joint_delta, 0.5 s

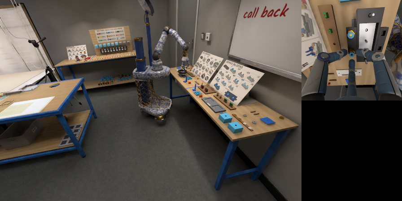R joints -62 32 -63 124 42 48 162, 421 63 817, 1 2 -100, -98 18 0, 26, tips 0 -21 146, 18 10 146, -18 11 147. Torso joints 431. Base. Camera 429 -1674 1392, -25 81 -53, 97 24 -9

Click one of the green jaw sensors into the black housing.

R577449565421388542179498t500501500i499500500m500499500 B500500500
